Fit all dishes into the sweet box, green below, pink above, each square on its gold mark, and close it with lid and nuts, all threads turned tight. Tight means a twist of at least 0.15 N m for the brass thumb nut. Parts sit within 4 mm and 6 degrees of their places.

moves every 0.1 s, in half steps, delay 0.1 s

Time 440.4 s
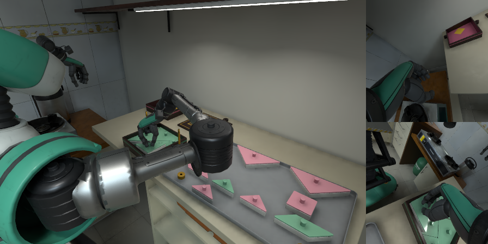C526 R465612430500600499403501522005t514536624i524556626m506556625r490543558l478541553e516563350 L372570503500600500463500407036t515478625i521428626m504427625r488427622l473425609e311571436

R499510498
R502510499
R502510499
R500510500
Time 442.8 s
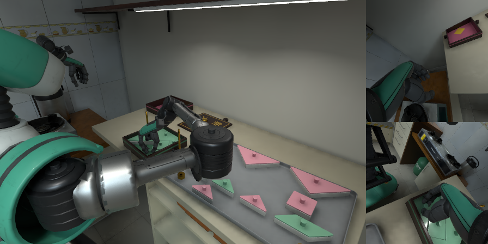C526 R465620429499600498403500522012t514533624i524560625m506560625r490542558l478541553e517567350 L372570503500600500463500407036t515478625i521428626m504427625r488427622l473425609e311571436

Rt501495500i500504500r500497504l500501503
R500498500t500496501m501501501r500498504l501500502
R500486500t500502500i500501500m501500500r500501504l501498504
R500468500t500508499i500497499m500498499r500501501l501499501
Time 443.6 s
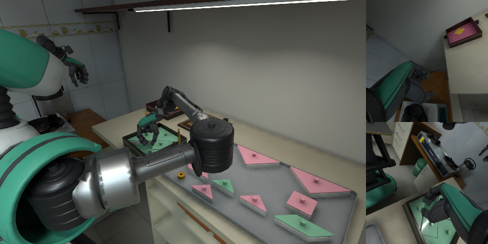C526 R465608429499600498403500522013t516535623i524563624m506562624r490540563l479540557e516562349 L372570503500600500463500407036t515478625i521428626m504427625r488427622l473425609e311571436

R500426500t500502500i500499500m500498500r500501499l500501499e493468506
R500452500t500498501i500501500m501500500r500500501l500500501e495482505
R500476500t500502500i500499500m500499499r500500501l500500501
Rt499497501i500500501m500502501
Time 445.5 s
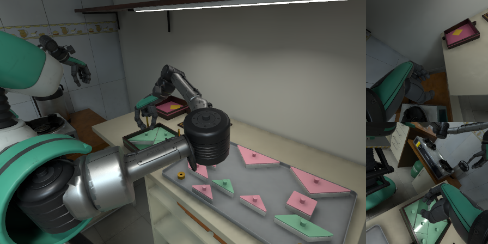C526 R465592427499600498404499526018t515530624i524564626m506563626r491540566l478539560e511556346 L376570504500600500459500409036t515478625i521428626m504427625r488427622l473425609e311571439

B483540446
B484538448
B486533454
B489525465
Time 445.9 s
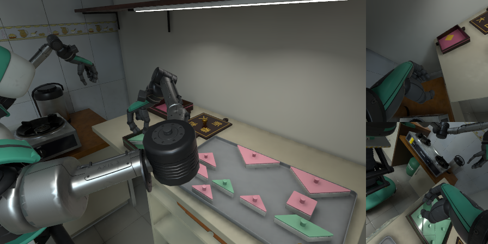C526 R459591418499600498409500542018t515530624i524564626m506563626r491540566l478539560e491556328 L384570509500600500445500417036t515478625i521428626m504427625r488427622l473425609e311571456

B493514479
hold
hold
hold
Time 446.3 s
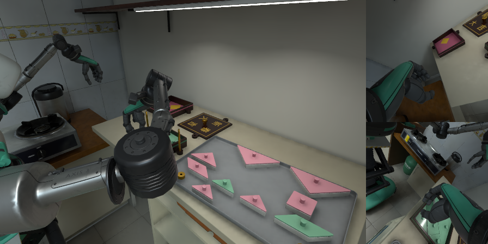C526 R458591415499600499411500547018t515530624i524564626m506563626r491540566l478539560e487556325 L387570510500600500440500420036t515478625i521428626m504427625r488427622l473425609e311571460

hold
hold
hold
hold
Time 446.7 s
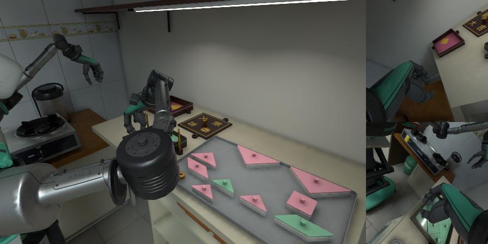C526 R458591415499600499411500546018t515530624i524564626m506563626r491540566l478539560e487556325 L388570510500600500440500420036t515478625i521428626m504427625r488427622l473425609e311571460

hold
R511492496500506500500
R526484489500516500500t500497500i500502500m500503500
R553482479500532500500
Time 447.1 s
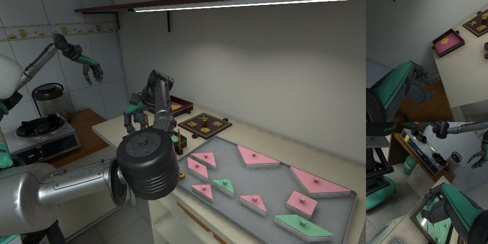C526 R459591414499600498412500548018t515530624i524564626m506563626r491540566l478539560e487556325 L388570510500600500440500420036t515478625i521428626m504427625r488427622l473425609e311571460

R577488469500546500500i500502500
R600494461502560499500e505496416
R615500455501568497500e500498408
R622510451499574498500e496504412
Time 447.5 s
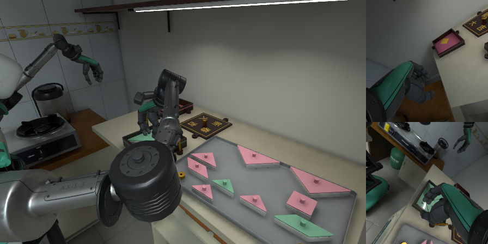C526 R474588408499600499431500573024t515527624i524566626m506566626r491540566l478539560e488555312 L388570510500600500440500420036t515478625i521428626m504427625r488427622l473425609e311571460

R623524452500574500500e493510423
R623540452502574499500e491514432
R623554452501574497500e489516441
R623566452499574498500
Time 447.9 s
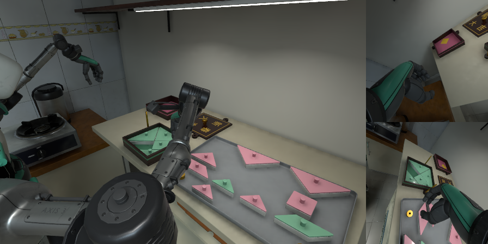C526 R499593398498600500478499598024t515527624i524566626m506566626r491540566l478539560e486557295 L388570509500600500440500420036t515478625i521428626m504427625r488427622l473425609e311571460

R619570454499572498500
R608568459498566497500
R590556464498556497500
R562540476499538498500
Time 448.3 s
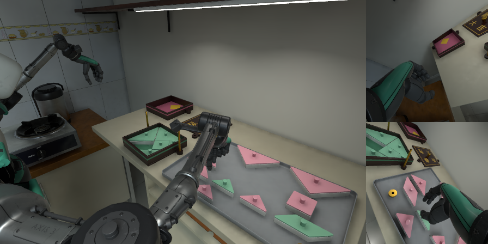C526 R526608387499600500534500594024t515527624i524566626m506566626r491540566l478539560e484561287 L388570509500600500440500420036t515478625i521428626m504427625r488427622l473425609e311571460

R538524485499524498500
R518512494
hold
hold
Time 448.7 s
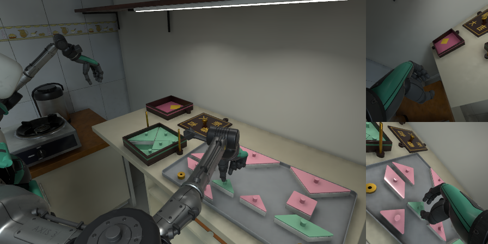C526 R533613384499600500548500588024t515527624i524566626m506566626r491540566l478539560e484562287 L388570509500600500440500420036t515478625i521428626m504427625r488427622l473425609e311571460

hold
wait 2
R498504501
R497512499502500499500
R497524499
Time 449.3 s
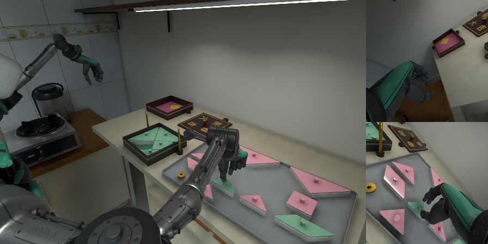C526 R533613384500600500548500588024t515527624i524566626m506566626r491540566l478539560e484562287 L388570509500600500440500420036t515478625i521428626m504427625r488427622l473425609e311571460

R499530498t500503500i500496500m500496500
R500528500t500505500i500494500m500494500e501500502
R500518500t500505500i500494499m500494499
R500508500t500504500i500494499m500494499
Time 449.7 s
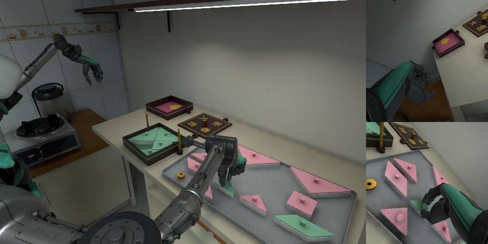C526 R533619384500600500548500588016t515531624i524562626m506562626r491540566l478539560e484563287 L388570509500600500440500420036t515478625i521428626m504427625r488427622l473425609e312572460

Rt500504500i500495500m500495500
Rt500504500m500496500
R500498500t500499500i500495500m500495500
Rt500502499i500498499m500499499
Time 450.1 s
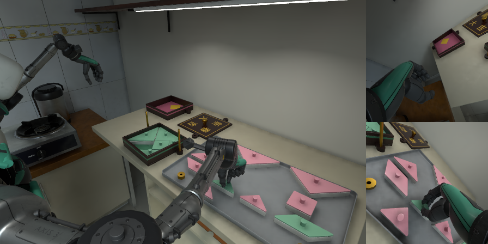C526 R533620384500600501548499588008t515534625i524557626m506557626r491540566l478539560e484563287 L388570509500600500440500420036t515478625i521428626m504427625r488427622l473425609e312571460

Rt501507498i499498499m500498499r500500498l501500498
Rt501510497m500498498r500500497
Ri499498499l501500497
Ri499497499r500500497
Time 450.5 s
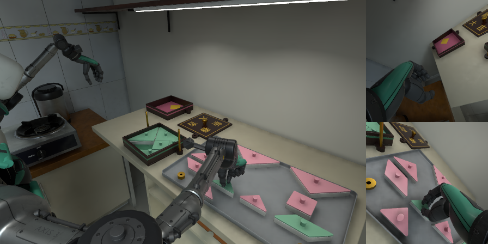C526 R533620384500600501548499588007t515535624i524556625m506556625r491540564l479539558e485563287 L388570510500600500440500420036t515478625i521428626m504427625r488427622l473425609e312571460

Rt500506499i499496499m500496499r499500497l500500497
R500496500
R498486501r500500497l500500498
R495468503
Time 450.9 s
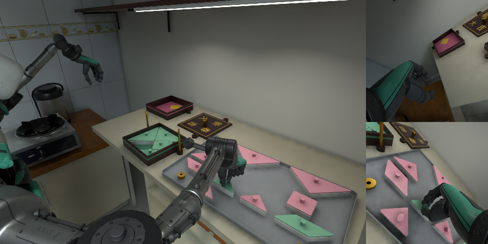C526 R533620384500600501548500588006t515535624i523556626m507556625r490540561l479539555e484563287 L388570509500600500440500420036t515478625i521428626m504427625r488427622l473425609e312571460

R481442515499502498500t500507498r500501498l500501498
R461422532
R432414555500502500500
R410424572498504501500r500501499l500501499e508464542
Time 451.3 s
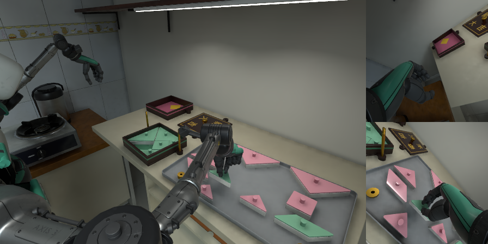C526 R529609387501600500549499587006t515535624i523556626m507556626r490541558l478540553e485561288 L388570509500600500440500420036t515478625i521428626m504427625r488427622l473425609e312571460

R394448584498504501500e509462555
R388472590500504500500e508468567
R386490591500504500500e506472579
R386496591500504500500e503476589
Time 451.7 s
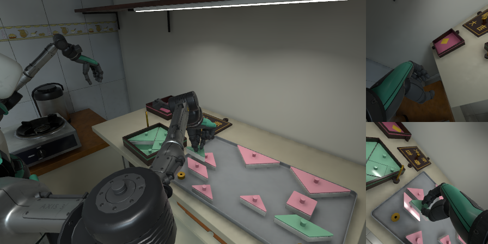C526 R506597407501600500551500586006t515535624i523556626m507556626r490542557l478541552e487552303 L388570509500600500440500420036t515478625i521428626m504427625r488427622l473425609e311571460

R386502591500504500500e496474597
R384510592500504500500
R386520591500506500500
R388532590e472496615
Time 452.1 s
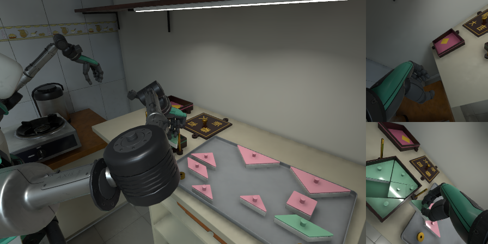C526 R485598424501600500554500584006t515535624i523556626m507556626r490542557l478541552e486549319 L388570509500600500440500420036t515478625i521428626m504427625r488427622l473425609e311571460

R397538582501504502500e465500608
R411540570e463506595
R437532550502502499500
R462520531502502499500
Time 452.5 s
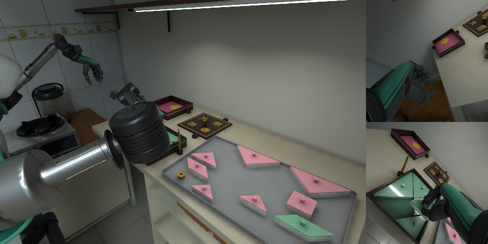C526 R464606442500600499556501583006t515535624i523556626m507556626r490542557l478541552e480549342 L388570510500600500440500420036t515478625i521428626m504427625r488427622l473425609e311571460

R484506512
R494502501
hold
hold
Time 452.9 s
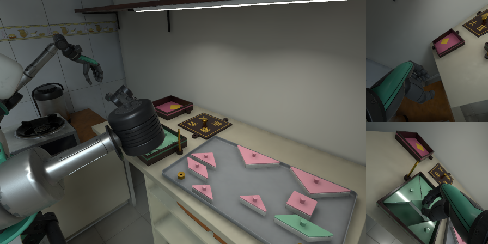C526 R459608447500600500557500582006t515535624i523556626m507556626r490542557l478541552e478550347 L388570509500600500440500420036t515478625i521428626m504427625r488427622l473425609e311571460

hold
R499504498503498498500
R495510496505496497500
R495516496
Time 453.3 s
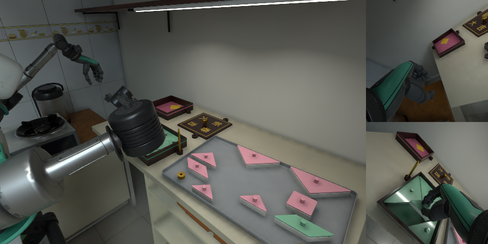C526 R459609447501600501556498583006t515535624i523556626m507556626r490542557l478541552e478550347 L388570510500600500440500420036t515478625i521428626m504427625r488427622l473425609e311571460

R498518497
R499520498
R500520500
R501520502
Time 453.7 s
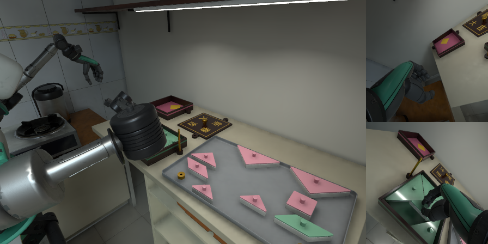C526 R458613446502600502556498583006t515535624i523556626m507556626r490542557l478541552e479552347 L388570510500600500440500420036t515478625i521428626m504427625r488427622l473425609e311571460

R504518502
R506518503
R506516503e498500504
R504510502e498498501
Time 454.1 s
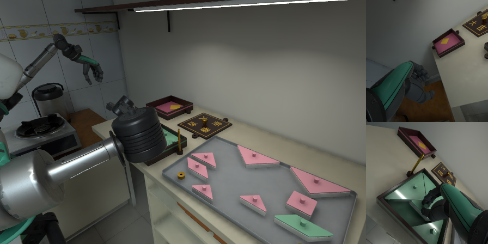C526 R459618447502600502556498583006t515535624i523556626m507556626r490542557l478541552e479554348 L388570510500600500440500420036t515478625i521428626m504427625r488427622l473425609e311571460

hold
hold
hold
hold
R500504500500498500500
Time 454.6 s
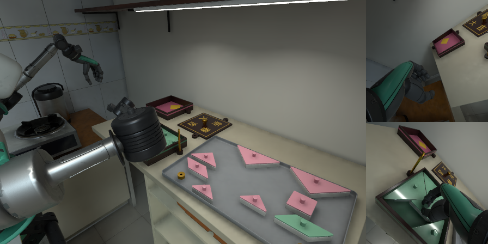C526 R460618447502600502556498583006t515535624i523556626m507556626r490542557l478541552e478554348 L388570509500600500440500420036t515478625i521428626m504427625r488427622l473425609e311571460

R500508500t500505498i500498499m499497498r500501500
Rt500502500i500499500m500499500r500501500
Rt500499500i500501500m500501500r500499500
Rt500499500i500502500m500502500r500499500
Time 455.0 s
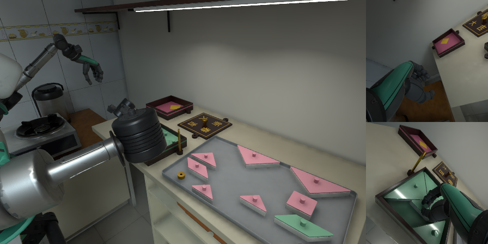C526 R460619447502600502555497584007t515534625i524556626m506556626r490542557l478541552e479555348 L388570509500600500440500420036t515478625i521428626m504427625r488427622l473425609e311571460

Rt500498500i500502500m500502500
Rt500498500i500503500m500503500
Rt500496500i500506500m500506500r500500501l500500501
Rt500498500i500505500r500499504
Rl501498505
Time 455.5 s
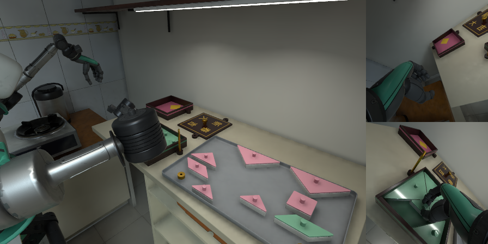C526 R460619447502600502555498584016t515530625i524562626m506562626r490541558l478541552e479555348 L388570510500600500440500420036t515478625i521428626m504427625r488427622l473425609e311571460

hold
R500498500r500500502l500500503
R500486500r500500502l500500503
R504470495503502501500l500500502
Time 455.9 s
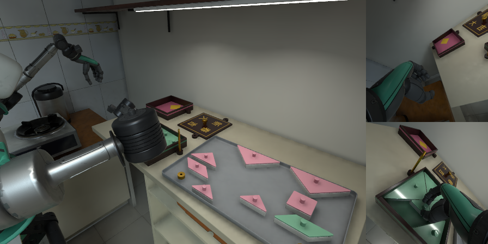C526 R460619447502600502555498584019t515530625i524563626m506564626r490540563l478540557e479554348 L388570510500600500440500420036t515478625i521428626m504427625r488427622l473425609e311571460

R519444485502506499500r500500502
R538424469500514500500t500498500i500502500m500502500r500500502l500500501
R564418447498524501500t500497500i500503500m500503500e517456442
R586426429498532501500r500500502
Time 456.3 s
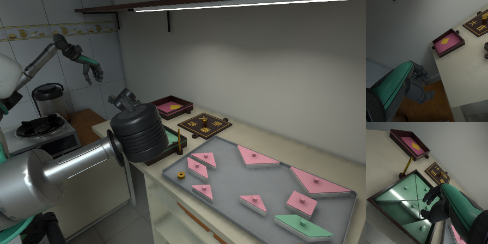C526 R467605441502600503563497578022t515528625i524565626m506565626r491540565l478539559e481548340 L388570510500600500440500420036t515478625i521428626m504427625r488427622l473425609e311571460

R602448416498538501500
R609474409498542501500
R614490409498542501500e519500420 Le500502500
R614498409498542501500e512500429
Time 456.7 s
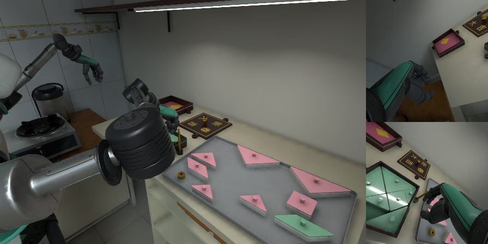C526 R486597425502600502580497560024t515527625i524566626m506567626r491540566l478539559e485546327 L388570509500600500440500420036t515478625i521428626m504427625r488427622l473425609e311571460

R613500407497544499500e509506432
R611500408497544499500e508514438
R611498408500542500500e504512442
R613500407498542501500e500508444
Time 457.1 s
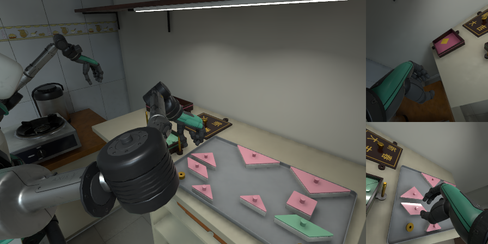C526 R509597405502600501595498533025t515527625i524566626m506567626r491540566l478539559e487547312 L388570510500600500440500420036t515478625i521428626m504427625r488427622l473425609e311571460

R613502407498542501500e500512452
R612502410499542498500e499510462
R612508410499542498500
R612512410500542500500
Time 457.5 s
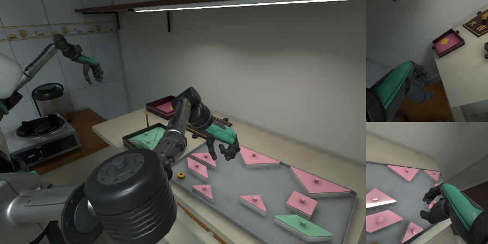C526 R532598385501600501600499503025t515527625i524566626m506567626r491540566l478539559e486550301 L388570509500600500440500420036t515478625i521428626m504427625r488427622l473425609e311571460

R611526408498542501500
R611534408498542501500e502516496
R612540410499542498500e504510511
R610540414499542498500
